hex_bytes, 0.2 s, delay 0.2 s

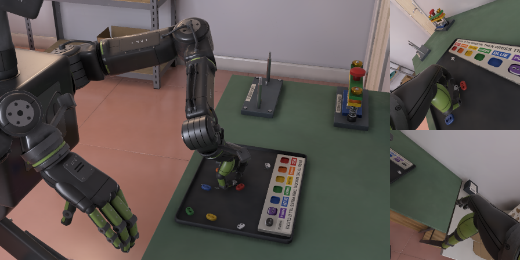R -153 578 657, 0 100 0, 94 0 -33, 96, tips 15 -12 123, 21 106 124, 4 106 125, -13 107 122, -28 104 102. L 93 784 1049, 2 100 3, -62 3 -78, 5, tips 18 -32 107, 18 -60 108, 7 -45 62, -10 -42 56, -22 -41 51. Base. Camera 789, 0 52 86, 100 0 0

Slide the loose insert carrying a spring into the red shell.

8008008008008008000008008008008008008008008008008008008008008008008128007FE800800800FFF800800800800800800800800800800800800800800800800800800
